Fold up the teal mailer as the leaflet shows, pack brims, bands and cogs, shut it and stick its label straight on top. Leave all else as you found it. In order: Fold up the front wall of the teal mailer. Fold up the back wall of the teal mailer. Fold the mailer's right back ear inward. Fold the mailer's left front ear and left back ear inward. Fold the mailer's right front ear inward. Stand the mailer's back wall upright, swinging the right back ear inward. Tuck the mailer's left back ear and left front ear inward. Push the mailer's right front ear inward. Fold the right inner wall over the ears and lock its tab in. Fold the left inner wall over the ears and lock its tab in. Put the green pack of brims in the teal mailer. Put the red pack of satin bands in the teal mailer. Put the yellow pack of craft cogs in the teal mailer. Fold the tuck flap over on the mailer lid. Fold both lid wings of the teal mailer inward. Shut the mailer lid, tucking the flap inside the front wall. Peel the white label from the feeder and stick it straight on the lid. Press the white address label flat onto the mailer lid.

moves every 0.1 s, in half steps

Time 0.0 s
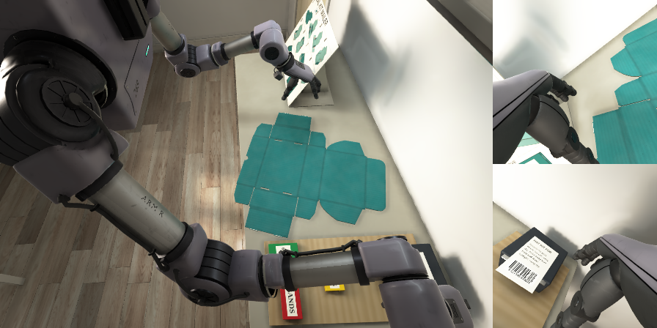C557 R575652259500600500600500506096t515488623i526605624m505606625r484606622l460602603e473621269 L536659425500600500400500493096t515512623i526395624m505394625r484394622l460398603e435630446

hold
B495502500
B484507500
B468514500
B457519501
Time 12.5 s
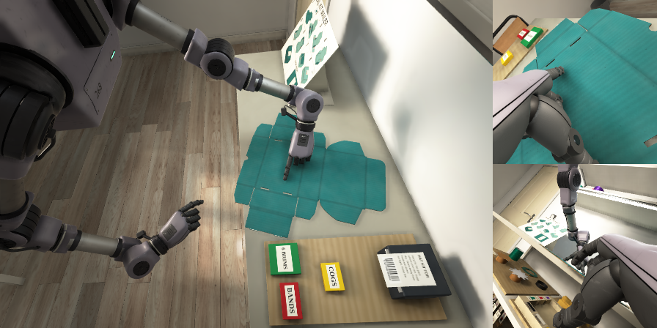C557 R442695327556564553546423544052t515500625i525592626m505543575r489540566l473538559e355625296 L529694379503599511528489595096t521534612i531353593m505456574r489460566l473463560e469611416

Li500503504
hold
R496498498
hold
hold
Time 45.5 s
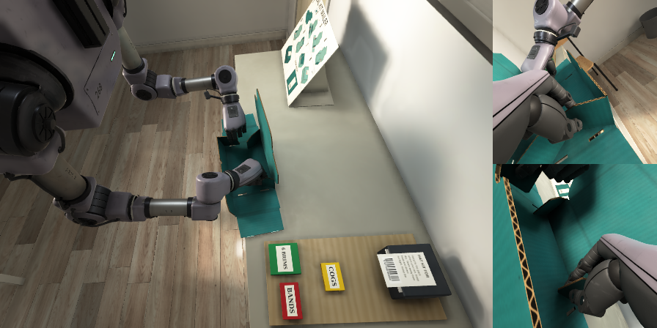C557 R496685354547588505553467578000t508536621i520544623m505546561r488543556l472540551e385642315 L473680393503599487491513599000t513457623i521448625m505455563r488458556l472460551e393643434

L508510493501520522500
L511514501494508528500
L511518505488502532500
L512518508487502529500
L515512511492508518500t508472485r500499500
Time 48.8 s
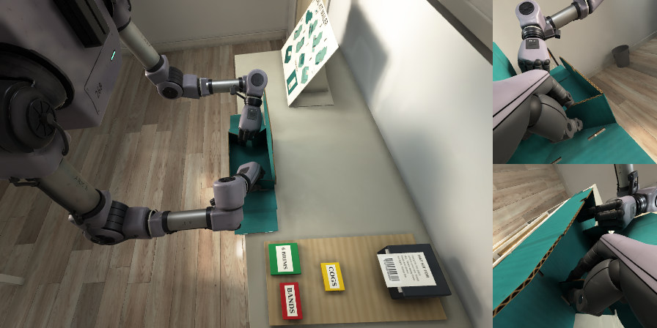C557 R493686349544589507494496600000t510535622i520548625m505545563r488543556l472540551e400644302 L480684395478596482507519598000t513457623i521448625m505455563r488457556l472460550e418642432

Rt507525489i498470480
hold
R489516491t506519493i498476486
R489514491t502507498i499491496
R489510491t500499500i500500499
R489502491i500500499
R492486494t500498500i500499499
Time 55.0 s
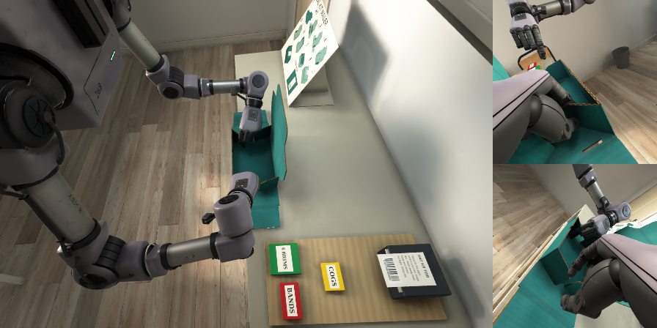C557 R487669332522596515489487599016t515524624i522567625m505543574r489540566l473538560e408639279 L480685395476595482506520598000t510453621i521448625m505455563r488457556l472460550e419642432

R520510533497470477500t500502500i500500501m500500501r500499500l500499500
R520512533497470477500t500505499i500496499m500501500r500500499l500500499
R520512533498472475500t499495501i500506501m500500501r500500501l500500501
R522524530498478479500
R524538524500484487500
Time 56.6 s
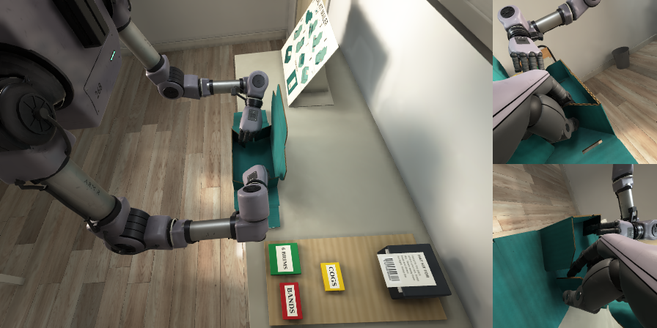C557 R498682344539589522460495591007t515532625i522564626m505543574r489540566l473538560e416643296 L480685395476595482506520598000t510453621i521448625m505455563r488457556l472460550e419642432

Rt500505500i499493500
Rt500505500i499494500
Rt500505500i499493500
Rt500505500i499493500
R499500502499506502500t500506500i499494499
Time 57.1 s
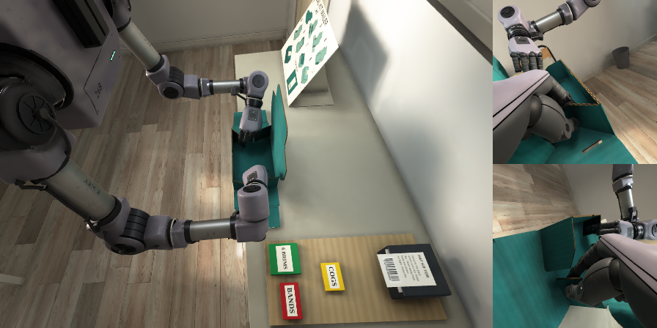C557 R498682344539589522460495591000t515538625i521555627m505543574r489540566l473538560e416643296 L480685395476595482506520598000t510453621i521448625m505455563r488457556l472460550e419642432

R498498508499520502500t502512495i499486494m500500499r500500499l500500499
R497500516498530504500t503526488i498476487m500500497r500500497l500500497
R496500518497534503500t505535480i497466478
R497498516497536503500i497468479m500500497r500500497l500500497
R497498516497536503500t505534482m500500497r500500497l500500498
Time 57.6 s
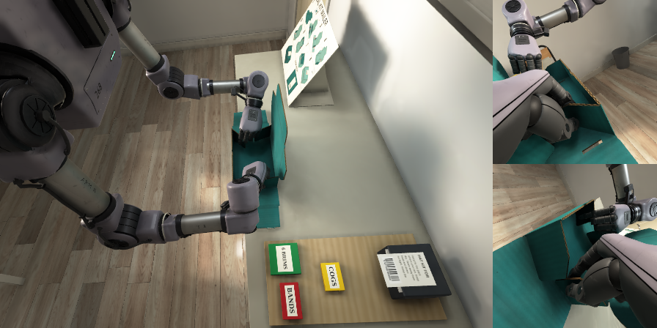C557 R497682347540591510484496599000t514540624i521551625m505543571r489540563l473538556e409644300 L480685395476595482506520598000t510453621i521448625m505455563r488457556l472460550e419642432

R495500515497528501500t506533482m500500497l500500498 L496526500503500503500
R492506507498514499500m500500497r500500497l500500498 L497526501501500507500
R490510502499504497500 L497526501501500507500
R487514499500500496500i497469480m500500497r500501497l500501498 L497526501503500508500
R487514500500498496500 L497526501503500508500
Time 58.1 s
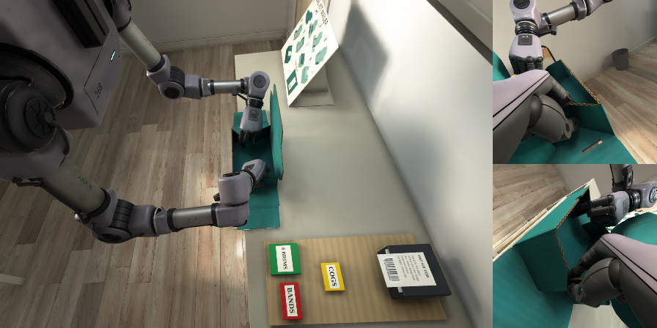C557 R496683349543590503498497600000t514540624i521551625m505543566r489540559l473538553e403644304 L480685395473595482506520598000t510453621i521448625m505455563r488457556l472460551e420642432

R485514500500498496500
R485514500m500501498r500501498l500501499 L496526500502498505500
hold
hold
Rm500501499r500501500l500501499
hold
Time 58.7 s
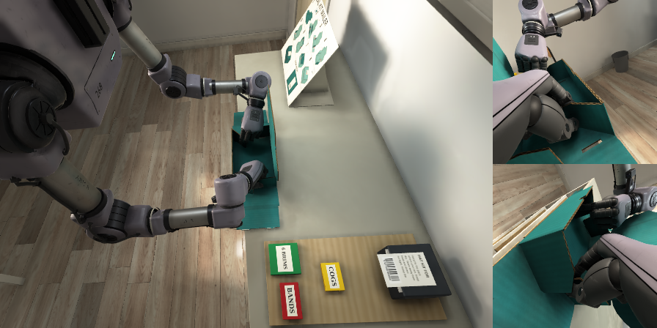C557 R496684349546589504498497600000t513540624i521551625m505545563r488542556l472540551e401644304 L481685396471594482504520598000t510453621i521448625m505455563r488457556l472460551e421641432

R487510499 L492522498503498495500
R485510500 L486514502504492482500
R483512499 L483508508504486473500
R483514499 L485508517503482469500
R487514500 L492508532502480472500
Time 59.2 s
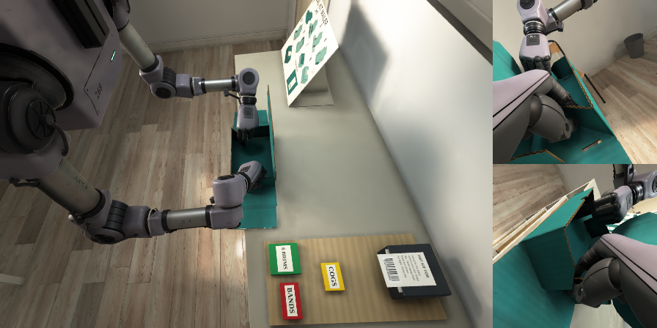C557 R494684349546589504498497600000t513541624i521551625m505545563r488543556l472540551e400644304 L480685397491598481498519598000t509453621i521449625m505455563r488457556l472460551e411643435

L497508545501480478500
L500510542501486494500
L505514527500496513500
Rt510533482i498470481 L504516511501504522500
L501514507501504516500
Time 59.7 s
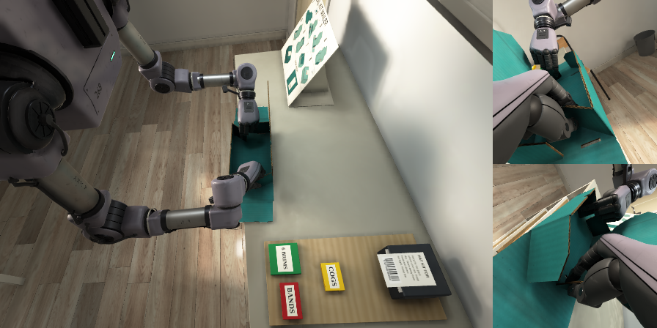C557 R494685349545589504498497600000t512541623i521550625m505545563r488543556l472540551e399644304 L481685403488597480490519598000t509453621i521449625m505455563r488457556l472460551e409642441

hold
hold
R496516500 L496510505502514496500
R496520500 L496508505503526495500
L496506505503532495500
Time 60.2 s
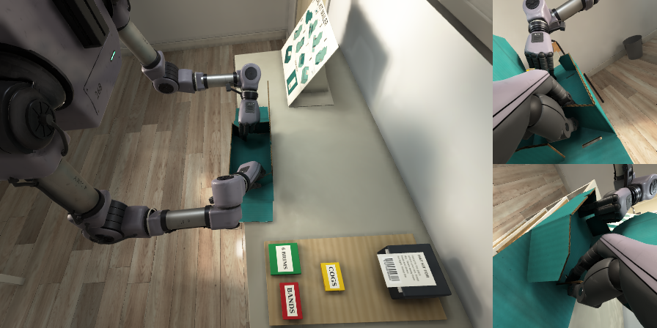C557 R494685349545589504498497600000t512541623i521550625m505545563r488543556l472540551e399644304 L481685403486597481501519598000t509453621i521449625m505455563r488457556l472460551e413642440

Rt507532483i497469480 L495504506501532494500
L500502515501528489500
L504502524500522485500
L506504529501502489500
L503504528500484496500
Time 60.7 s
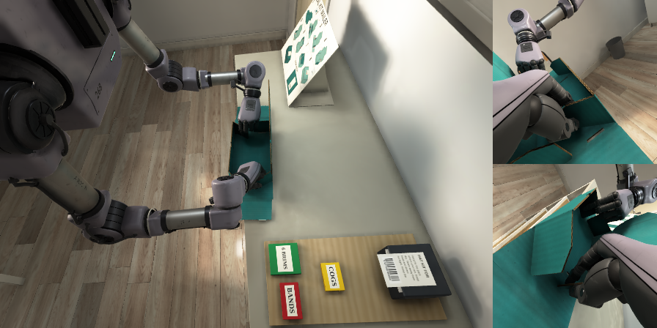C557 R494685349545589504498496600000t509542623i521549624m505545563r488543556l472540551e399644304 L483685407491598482515519597000t509454622i521447626m505455563r488457556l472460551e417641441

L498504523501472498500
L498506519503472499500
Rt512531484 L498508514501482507500
L498512510501494516500
L497512505502502521500
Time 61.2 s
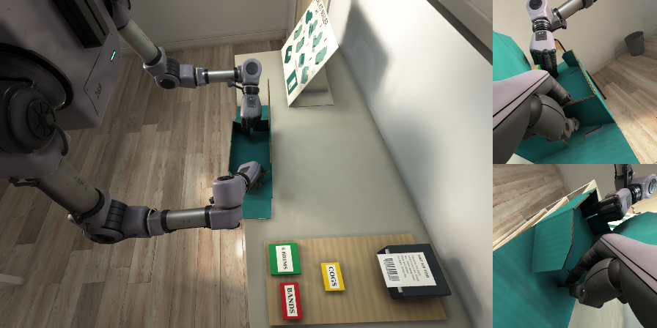C557 R494685349545589504498496600000t509542623i521549624m505545563r488543556l472540551e399644304 L483685409487597481498519598000t509454622i521447626m505455563r488457556l472460551e414640445

L498514504502504519500
R496516500497498501500 L497514503501502512500
hold
hold
R496510500t510524489i498477487 L494520504502502505500t509477487i497531481
R496506500t503509497i499492496 L494522504t509480490i498528484
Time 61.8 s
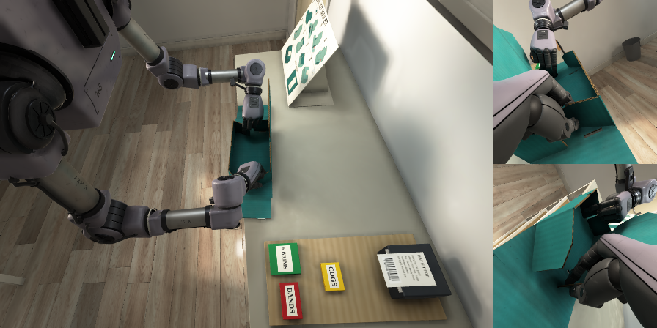C557 R494685349545589504498497600000t509542623i521549624m505545563r488543556l472540551e399644304 L484685409483597481498519598000t509453621i521447626m505455563r488457556l472460549e417640444

R496500500t500499500i500500499 L494524504t508483492i498525486
R496496500497496501500i500501500 Lt508485493i498523487
R493494510498486499500 Lt507486494i498522489
R490494522500474496500t501500500i500500499 Lt507487495i498521490
R488494530500466496500t500498499i500501499
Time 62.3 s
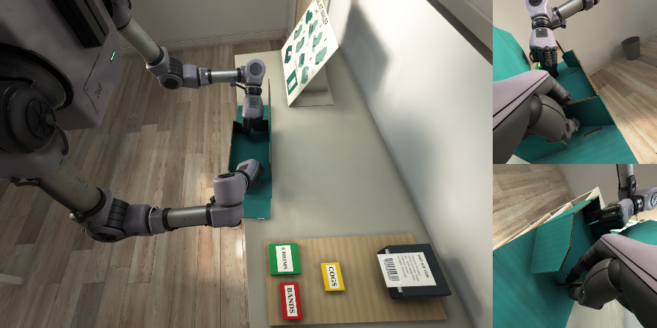C557 R492684351545589507489498599000t509539623i521552625m505545563r488543556l472540551e400644305 L484685409484597481498519598000t510454621i521447626m505455563r488457556l472460549e417640444

R490494531500468496500t502493500i501508500m500499503r500499503l500499502 Lt507488495i498520490
R496496529499490497500t504489500i501513500m500499506r500498506l500499504
R495500524500512500500t506485501i501515501r500497507l500499504
R497502521500528500500t506485500m500500506r500499505l500499505 Li498520491
R501500518503534499500t503492500m500500505r500500504l500499504 Lt506489496
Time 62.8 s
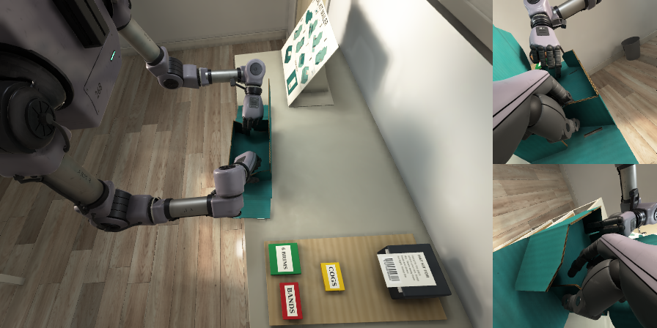C557 R491683358547588508485498599019t515522624i522568625m505544569r489540563l473539556e399644312 L484685409484597481498519598000t510454621i521447626m505455563r488457556l472460549e417640444

R502500519503536499500t500501500m500500505l500499503 Li498519491
R501496516500534500500r500500502l500499502
R492474507500522500500
R485450495t500504500
R473438483501502503500t500504500
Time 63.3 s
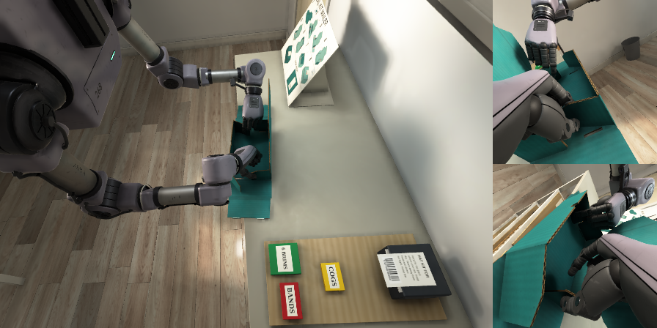C557 R491678360548588498508497600019t515523624i522569625m505544574r489540566l473537559e392643320 L484685410483597481498519598000t510454622i521447626m505455563r488457556l472460549e417640444

R467442476503504508500t500502500
R462464467508510517500t500500501
R464484459513516524500t500499500
R465496456515520529500
R465498456515520529500
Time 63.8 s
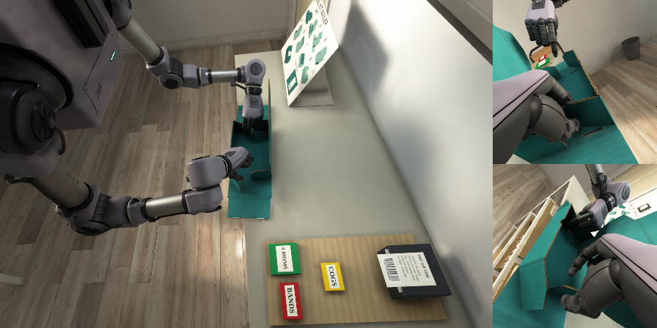C557 R482670352534594501519492598017t515524624i522569625m505544574r489540566l473537559e389643306 L484685410483597481498519598000t510454622i521447626m505455563r488457556l472460549e417640444

R464498455515520529500
R462500454515520529500
R464500455513520528500
R466502458513518528500
R472520465511514523500
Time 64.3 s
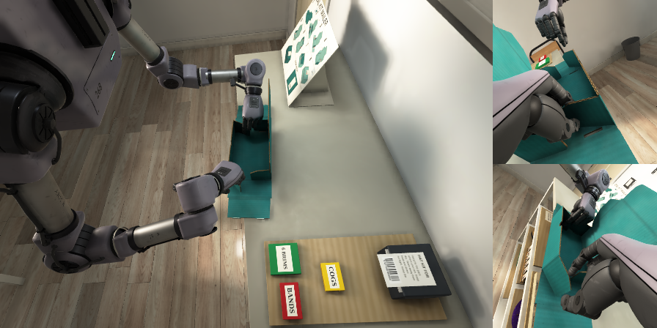C557 R472670340510599510539487591018t515524624i522569625m505544574r489540566l473537559e388638284 L484685410483597481498519598000t510454622i521447626m505455563r488457556l472460549e417640444

R482540476509510515500
R494554493503504508500 L492522503
R511556505
R532536521500494500500
R545514532500492500500
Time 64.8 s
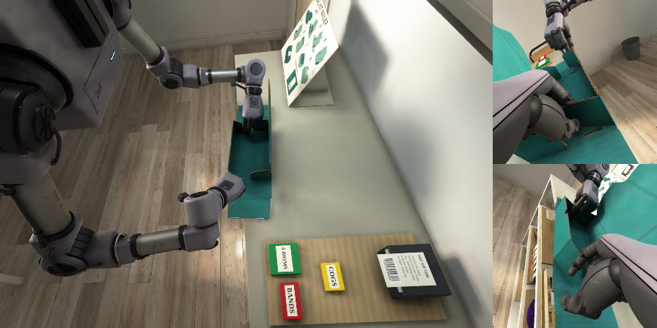C557 R472681339503599513542486590018t515524624i522569625m505544574r489540566l473537559e388639286 L484685410483597481498519598000t510454622i521447626m505455563r488457556l472460549e417640444

R545500541499490497500
R534500542498490499500
R522500539500492500500
R515502535500494500500
R504504524500496500500i501511502 L491524500
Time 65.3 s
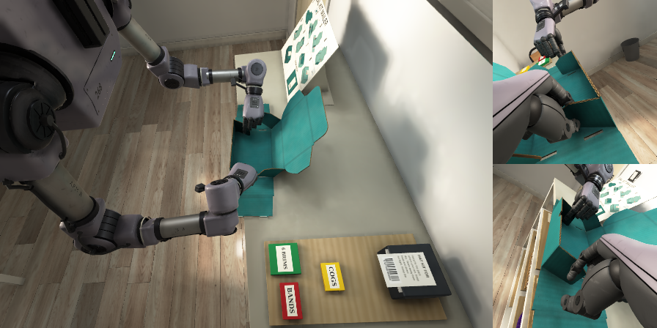C557 R481680348503599514535486593013t515524624i522559623m505544574r489540566l473537559e398643298 L484685410482596481498519598000t510455622i521448625m505455562r488457556l472460551e418640444

R499504513i501514503 L494526499502500501500
Ri502517503 L494528499
Ri502518503
Ri502519502
Ri502520502
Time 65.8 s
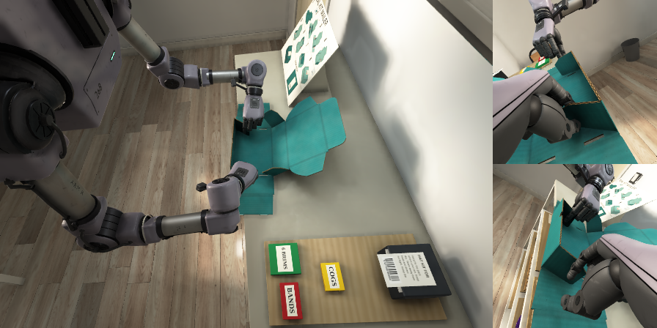C557 R481680349503599514534485593014t515524624i522562625m505544574r489540566l473537559e398643298 L484686409482596481498519598000t510456622i521449625m505454562r488457556l472460551e418640444

Ri502521502
Ri502521502 L498500504500500500500
Ri502522501
Ri501513500
Ri500503500
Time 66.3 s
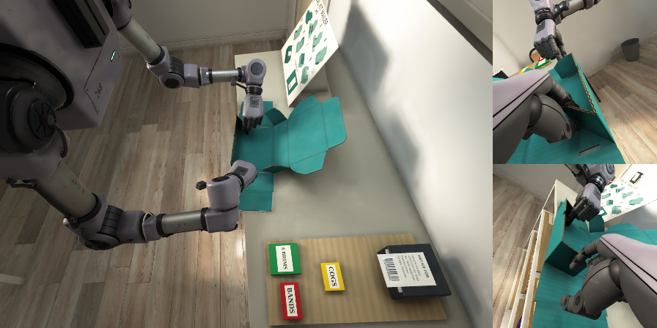C557 R480681350503599514534486593024t515524624i524583626m505544574r489540566l473537559e398644300 L484686410482596481498519598000t510456622i521451624m505455563r488457556l472460551e418640444

Ri500499500
Ri500495500
Ri499492500
Ri499489499 L500500500
Ri499491499
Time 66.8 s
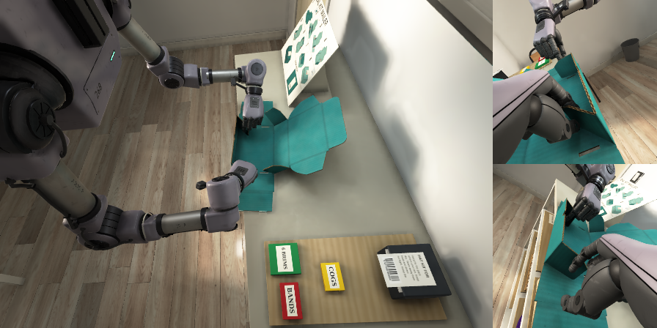C557 R480681350503599514534486593021t515524624i523575626m505544574r489540566l473537559e398644300 L484686410482596481498519598000t509456622i521451624m505455563r488457556l472460551e418640444

Ri500494499 Lt508486495
Ri500497500
R503502497499500502500 Lt506490496i499510495
R517506482495498502500 Lt502497499i500503499
R534510469489496504500 Lt500501500i500499500
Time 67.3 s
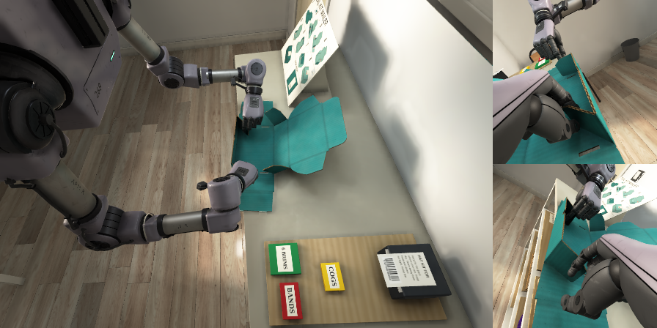C557 R481681348502599512534488593017t515524624i522568625m505544574r489540566l473537559e400644298 L484685410482596481498519598000t509456622i521450624m505455563r488457556l472460551e418640444

R548520476482494505500
R552528488479492508500i500501500 L500502500t500501500
R533534500 L496506498502500501500t501501500i500499500
R513532500495498502500i500501500 L493508497t501504500i500497500
R496522498 L490494498t503510501i501491500m500500502r500501503l500501503
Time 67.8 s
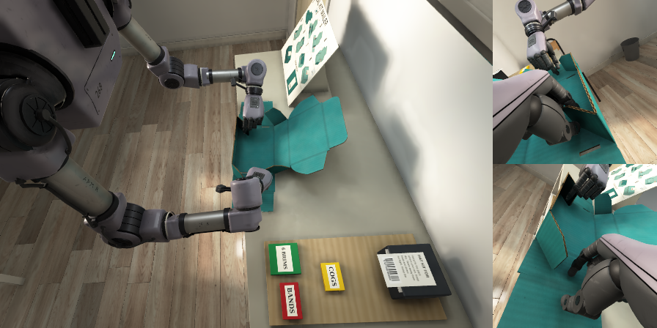C557 R491688345497600501530500595017t515524624i522569625m505544574r489540566l473537559e412644301 L484686410482597481498519598000t509459622i521447625m505455563r488457556l472460551e418640444

L495474502t505516501i501485500m500503506r500502506l500501504
L500448504t505517501i501486501m500501506r500503507l500501504
L504436500502500501500t505517501i501488501m500501508r500502506l500501504
Rt500500501 L513448491509502495500t503514501i501490501l500501504
Ri500501501 L523468478518502490500t501507500i501492500m500500504r500500502
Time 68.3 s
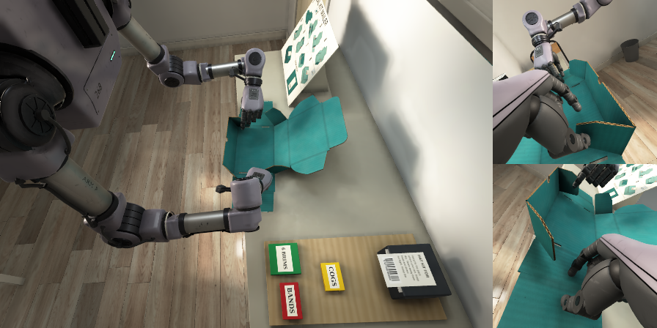C557 R491688345498600501530500595017t515524624i522569625m505544574r489540566l473537559e412644301 L484675410482597483498517598023t515481624i523430625m505457572r489460564l473462557e418639445

L532494464526504486500t499502500l500501502
L534510459532504484500t499499500r500500501
L536518455533504480500
Ri500502500 L532518460531504481500t500499500
Rt499499500 L521510474519502487500
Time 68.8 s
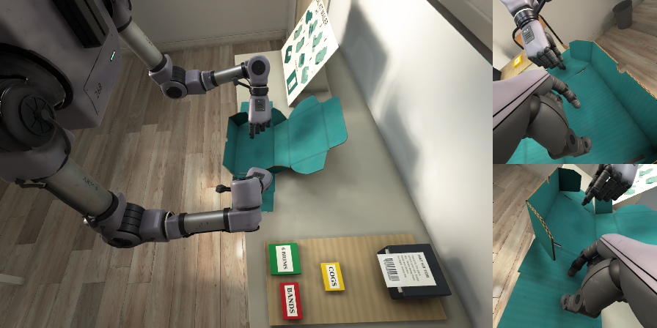C557 R491688345497600501530500595017t515524625i522569626m505544574r489540566l473537559e412644301 L494676401497599511502490599030t515485624i523423625m505457574r489460566l473463559e423641429

hold
hold
hold
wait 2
Rt499498500 L500500500
L503500499
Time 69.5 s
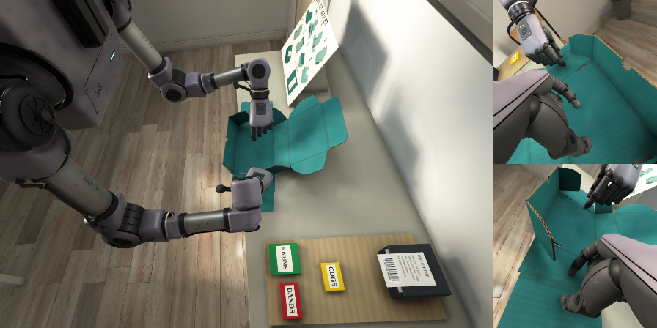C557 R491688345497600500530500595017t515524624i522569625m505544574r489540566l473537559e412644301 L495677400500599513502487599030t515485624i523423625m505457574r489460566l473463559e423641427

hold
Ri500502501
hold
Lt500503500i500498500
Ri500503501 Lt500518500i501485500
Lt502518501i501486500
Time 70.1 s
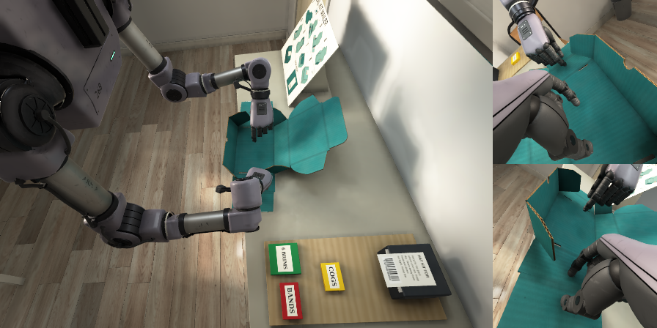C557 R491688345498600501530500595017t515524624i522568626m505544574r489540566l473537559e412644301 L495676400500599513502487599044t515495625i524414626m505457574r489460566l473463559e423641427

Rt499499501 Lt503522498i502485499
Lt503521495i501485497
Ri501504500 Lt501521494i501485497
Lt500518493i502486496
Lt499513493i501486495
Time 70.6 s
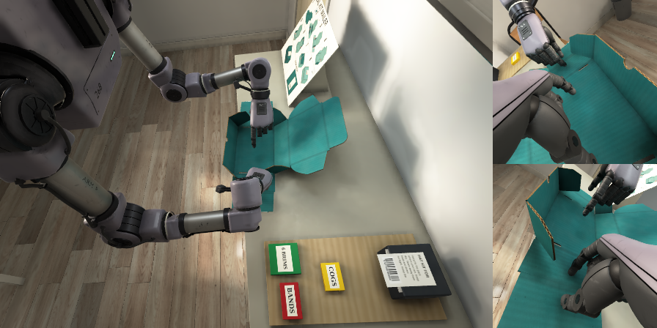C557 R491688345497600500530500595018t515525625i523570626m505544574r489540566l473537559e412644301 L495676399500599513502487599082t518521620i526391622m505457574r489460566l473463559e423641427

Li502486494
Rt498497500 Li501486493
Lt500502499i501487492
Ri500501500 Li501488492
Li501489492
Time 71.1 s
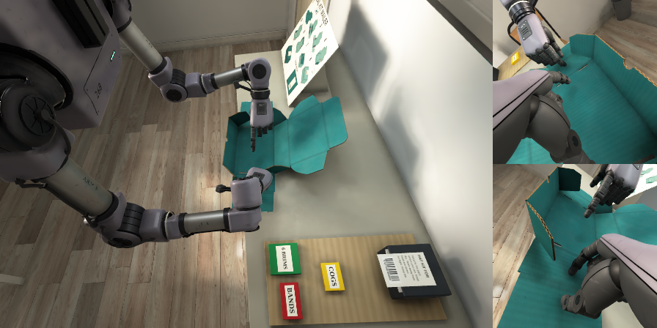C557 R491688345497600500530500595018t515524624i523570625m505544574r489540566l473537559e412644301 L495676400500599513502487599096t517531614i529369610m505457574r489460566l473463559e423641427

Rt499500500i500501500 Li501491492
Rt500505499i500495499m500500499r500500499l500500499 L502518501502502501500i501494494
Rt500511498i499490498m500500497r500500497l500500497 L505542503i501495495
Rt501515497i499486497 L507560503500504500500
Rt501513497m500500497r500500497l500500497 L508566506i501495495
